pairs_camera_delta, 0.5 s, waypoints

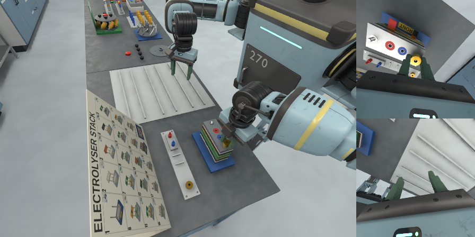R 12 -197 737, -6 65 75, -91 -35 23, 65. L 172 83 574, -6 64 76, 55 66 -51, 25. Base. Camera 619, 6 -64 -76

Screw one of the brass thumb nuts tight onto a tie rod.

R: position x=+0 y=+1 z=-1 | L: position x=+0 y=-1 z=+0 rotation rx=-3.5 ry=+35.4 rz=+42.6 grip=+15 | base forward=-1 left=-1 turn_left=-0.1
